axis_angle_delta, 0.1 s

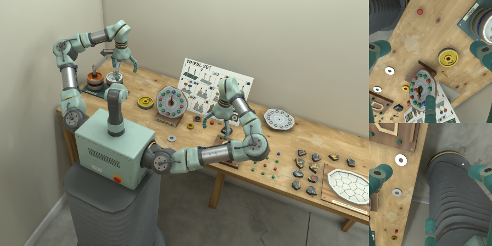R 353 -333 311, 0 1 -100, -99 17 0, 110, tips 0 -63 147, 54 31 147, -54 31 147. L 458 255 329, -1 0 -100, 32 95 0, 114, tips 0 65 146, 57 -32 147, -56 -32 147. Base. Camera -755 -571 1409, 67 25 -70, 43 -90 10

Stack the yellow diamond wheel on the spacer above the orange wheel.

right position: 0.0 0.0 0.0; gripper: 11.0; thumb: 0.0 -0.1 0.0; index: 0.1 0.0 0.0; middle: 0.0 0.1 0.0
left position: 0.0 0.0 0.0; rotation: -0.65 -0.74 0.18 0.1; gripper: 11.3; thumb: 0.0 0.0 0.0; index: -0.1 0.0 -0.1; middle: 0.0 0.0 -0.1
base: -0.8 0.6 -6.0
